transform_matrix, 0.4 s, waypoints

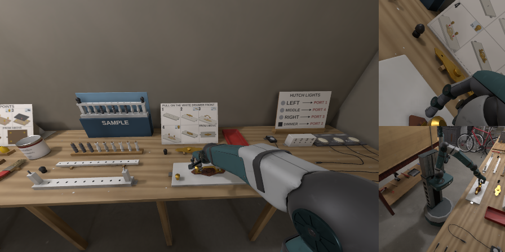R 496 244 905, 0 0 -100, 89 46 0, 5, tips -2 33 124, 31 61 125, 6 44 70. Base. Head 12 31. Camera 28 191 1451, 84 17 -52, 20 -98 0
matrix: -0.459 0.889 -0.002 0.496 0.889 0.459 0.001 0.244 0.002 -0.001 -1.000 0.905; gripper: 0.005; thumb: -0.002 0.033 0.124; index: 0.031 0.061 0.125; middle: 0.006 0.044 0.070
base: 0.000 0.000 0.000
head: 0.201 0.543

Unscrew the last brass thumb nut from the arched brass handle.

matrix: -0.459 0.888 -0.001 0.496 0.888 0.459 0.002 0.244 0.002 0.000 -1.000 0.905; gripper: 0.018; thumb: 0.015 0.025 0.124; index: 0.015 0.068 0.125; middle: 0.006 0.044 0.069
head: 0.201 0.545
